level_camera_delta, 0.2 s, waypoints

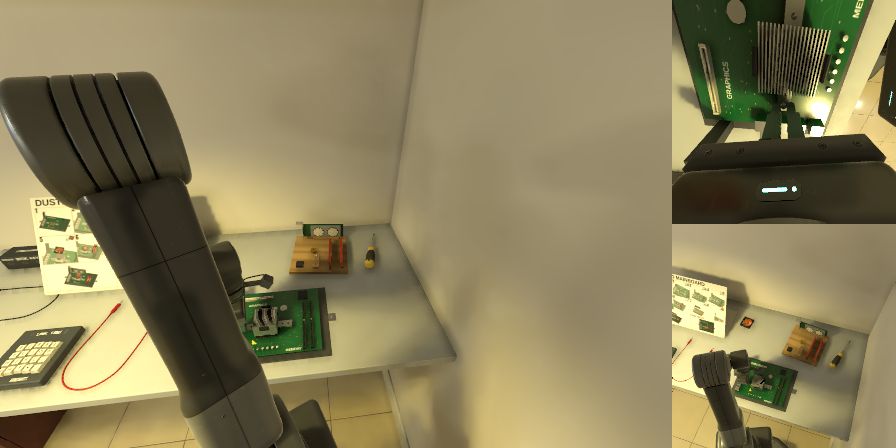R -246 609 413, 0 100 0, 31 0 -95, 8. Base. Camera 651, 0 57 82, 100 0 0

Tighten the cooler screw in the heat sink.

R500500503501560500497 B500500500
